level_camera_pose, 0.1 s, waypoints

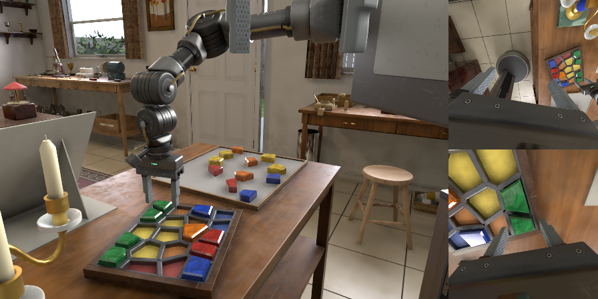R -163 362 741, 0 100 0, -95 0 32, 66. L 54 -12 285, 0 100 0, -64 0 77, 110. Base. Camera 406, 0 29 96, 100 0 0
R459590435500600500405500532066 L514497321500600500436500577110 B500500500

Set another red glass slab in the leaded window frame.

R459586435500600500405500532066
